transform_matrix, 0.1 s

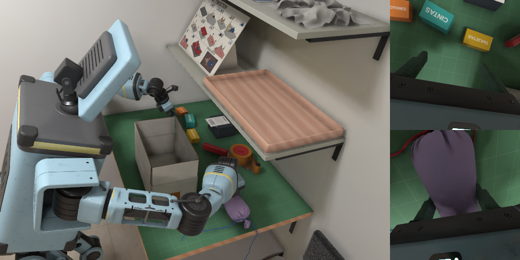R 635 -153 858, 23 0 -97, 97 3 23, 75. L 580 405 933, 48 0 -88, 1 -100 0, 110. Base. Camera 70 -924 1861, 35 74 -58, 92 -38 7
right matrix: -0.024 0.974 0.225 0.635 1.000 0.025 0.000 -0.153 -0.006 0.225 -0.974 0.858; gripper: 0.075
left matrix: 0.877 0.007 0.480 0.580 0.007 -1.000 0.002 0.405 0.480 0.002 -0.877 0.933; gripper: 0.110
base: 0.000 0.000 0.000

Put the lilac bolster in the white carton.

right matrix: -0.024 0.974 0.225 0.635 1.000 0.025 0.000 -0.154 -0.006 0.225 -0.974 0.858; gripper: 0.072
